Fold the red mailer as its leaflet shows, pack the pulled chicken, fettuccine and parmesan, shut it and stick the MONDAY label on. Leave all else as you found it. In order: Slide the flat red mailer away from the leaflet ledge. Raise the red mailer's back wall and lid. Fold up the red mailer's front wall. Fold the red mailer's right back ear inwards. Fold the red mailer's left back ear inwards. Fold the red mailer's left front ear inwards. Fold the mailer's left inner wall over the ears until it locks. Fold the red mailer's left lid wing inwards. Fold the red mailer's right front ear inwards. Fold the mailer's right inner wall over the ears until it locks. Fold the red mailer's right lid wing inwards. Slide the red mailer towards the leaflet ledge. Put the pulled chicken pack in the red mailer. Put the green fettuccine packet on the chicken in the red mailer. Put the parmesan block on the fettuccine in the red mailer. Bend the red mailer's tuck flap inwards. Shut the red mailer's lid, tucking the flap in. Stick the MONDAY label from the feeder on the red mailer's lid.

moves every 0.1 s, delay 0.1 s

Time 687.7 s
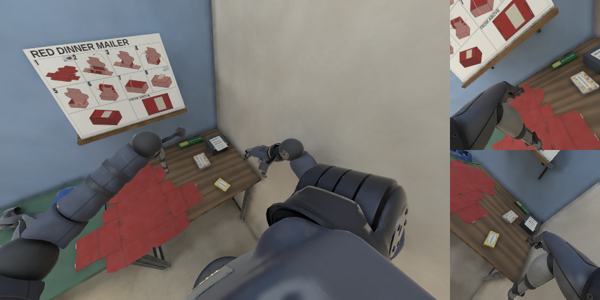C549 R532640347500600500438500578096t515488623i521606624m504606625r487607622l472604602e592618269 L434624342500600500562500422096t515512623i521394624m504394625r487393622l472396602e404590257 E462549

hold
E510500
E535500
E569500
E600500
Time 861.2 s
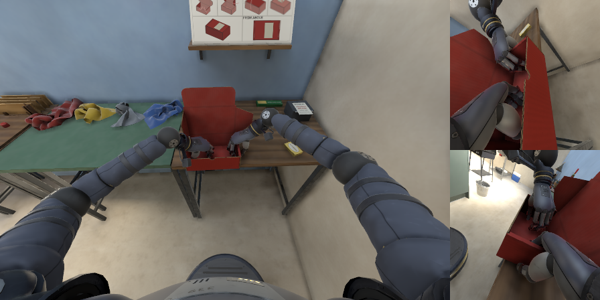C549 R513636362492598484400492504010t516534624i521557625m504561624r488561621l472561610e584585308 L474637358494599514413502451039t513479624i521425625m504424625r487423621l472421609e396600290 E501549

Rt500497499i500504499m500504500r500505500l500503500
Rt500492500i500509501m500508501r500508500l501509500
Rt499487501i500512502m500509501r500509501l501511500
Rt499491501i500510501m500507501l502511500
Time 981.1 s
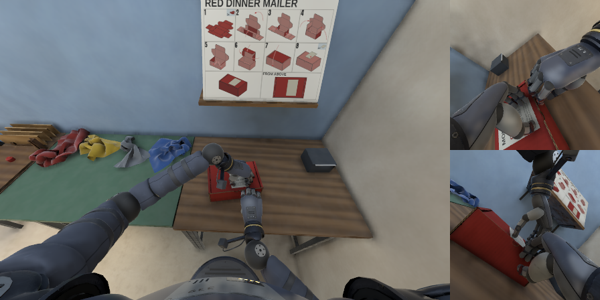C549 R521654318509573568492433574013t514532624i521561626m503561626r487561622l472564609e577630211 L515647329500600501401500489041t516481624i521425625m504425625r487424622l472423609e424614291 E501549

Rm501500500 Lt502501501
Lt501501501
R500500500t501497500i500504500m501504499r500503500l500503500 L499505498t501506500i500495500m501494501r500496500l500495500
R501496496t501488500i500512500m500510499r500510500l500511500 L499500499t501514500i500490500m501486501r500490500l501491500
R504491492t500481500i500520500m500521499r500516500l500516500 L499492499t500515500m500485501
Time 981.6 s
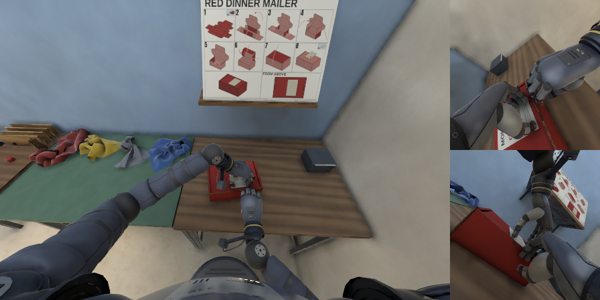C549 R521653317509573568492433574022t515528625i521565626m504565625r487565622l472568609e577630210 L515647329500600500401500489051t517487625i521420625m505421625r487419622l472417609e424614291 E501549

R516484494t500480500i500520500m500517501r500521500l500517501 L496481499500498500500t499508500m500486501
R530478498502499501500i500517499m500514500l501511500 L491474499500495500500t498500499m499498499l500498500
R541475504503499501500i500509499 L473480499501488499500t498497500m499504499
R547476508503500500500i500502500l500504499 L456490500501480498500m500505499
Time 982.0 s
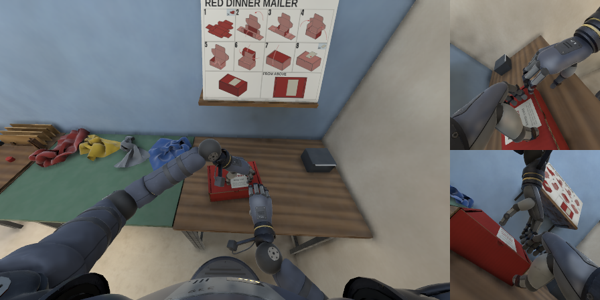C549 R532645316508572569492431572062t515509625i521587625m504585625r487586622l473585610e588625208 L510638329500600501402501481065t515493624i521415625m504411625r487414622l473412609e418612291 E501549

R547479515504501500500i500498500 L443497500501475498500
R545483520505500500500 L440499500501474498500m500502500
R544488526506500500500 L441499500501474498500
R542492530506500501500 L442499500501474498500
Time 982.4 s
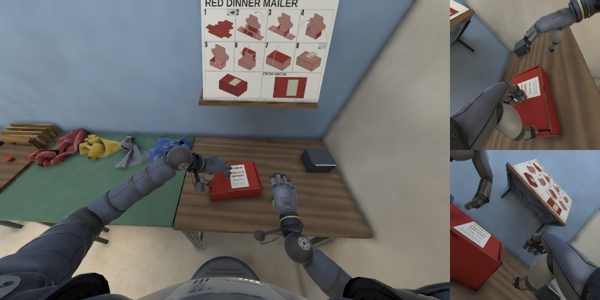C549 R552637324508567574492427568063t515508625i521585625m504586625r487586622l472588609e604617211 L486637329503600503416504446062t515492625i521415625m504414625r487414622l473412609e398612276 E501549

R534496526504501501500 L443499500501474498500
R522498517503501500500 L445499500501475498500
R510499507 L455499500501480498500
R503499502 L469500499501487499500
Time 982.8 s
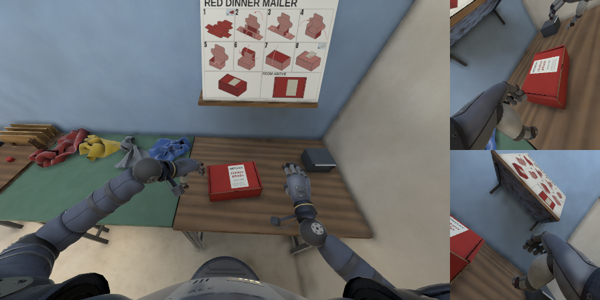C549 R562636332507564577493423564063t515508625i521585625m504586625r487586622l472588609e608615215 L463636329505600506440508420062t515492625i521415625m504415625r487414622l473412609e383607260 E501549

R501500500500500500500 L485500500501493500500
hold
hold
hold
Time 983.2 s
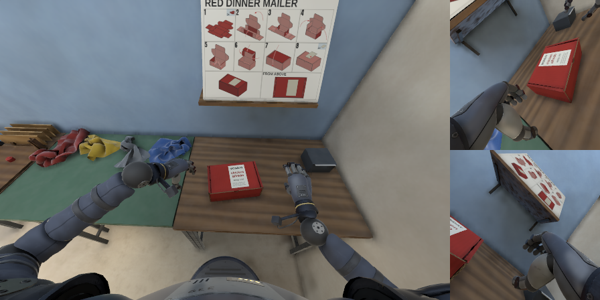C549 R562636332507564577493423564063t515508625i521585625m504586625r487586622l472588609e608614215 L459636329505600508445509417062t515492625i521415625m504415625r487414622l473412609e381606257 E501549

hold
hold
R499500499
R499500499
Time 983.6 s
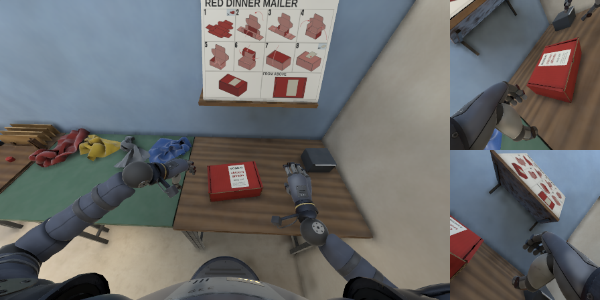C549 R562636332507564577493423564063t515508625i521585625m504586625r487586622l472588609e608614215 L460636329505600508445509417062t515492625i521415625m504415625r487414622l473412609e381606257 E501549

hold
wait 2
R500500499
hold
hold
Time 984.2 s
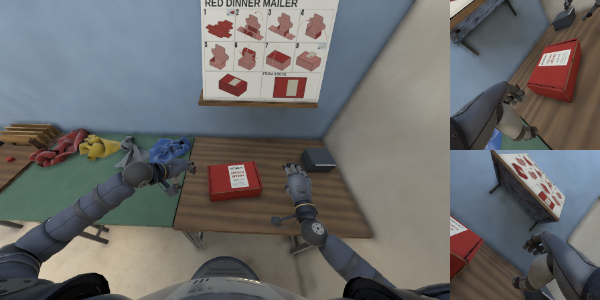C549 R562636332507564577493423564063t515508625i521585625m504586625r487586622l472588609e608614215 L460636329505600508445509417062t515492625i521415625m504415625r487414622l473412609e381606257 E501549

hold
hold
hold
hold
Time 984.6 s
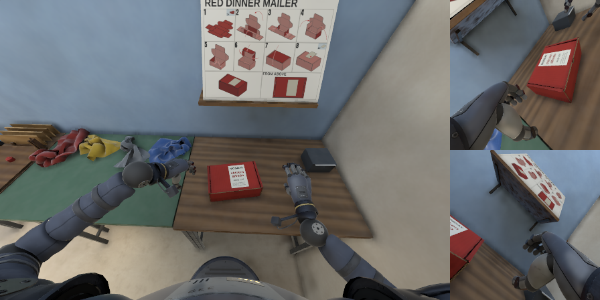C549 R562636332507564577493423564063t515508625i521585625m504586625r487586622l472588609e608614215 L460636329505600508445509417062t515492625i521415625m504415625r487414622l473412609e381606257 E501549

hold
hold
hold
hold
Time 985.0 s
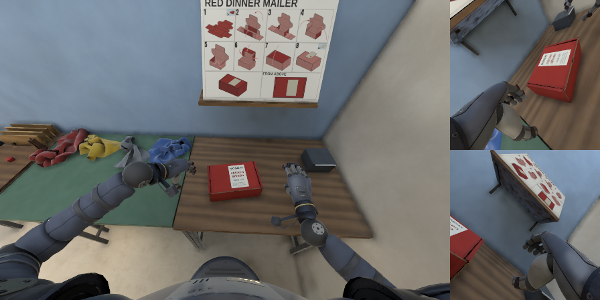C549 R562636332507564577493423564063t515508625i521585625m504586625r487586622l472588609e608614215 L460636329505600508445509417062t515492625i521415625m504415625r487414622l473412609e381606257 E501549

done
